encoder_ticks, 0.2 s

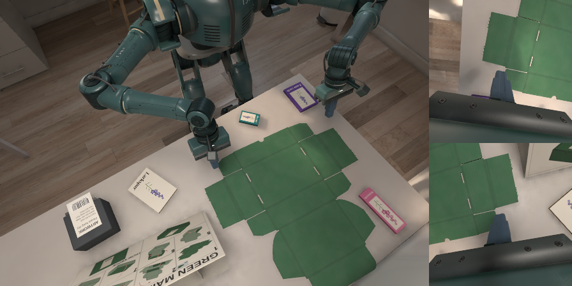R joints 95 51 -89 104 -102 81 52, 528 -226 116, 35 1 -94, 3 -100 1, 0. L joints 93 48 -86 107 -104 86 61, 514 204 116, 34 3 -94, 4 -100 -1, 0. Torso joints 275. Base. Camera 774 -314 836, -39 15 -91, 39 92 -2
3131,2624,1033,3230,889,2975,2641,0,3103,2590,1072,3260,863,3032,2744,0,275,0,0,2048

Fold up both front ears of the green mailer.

3075,2624,1012,3227,852,2929,2643,0,3046,2598,1049,3269,819,2985,2756,0,275,0,0,2048
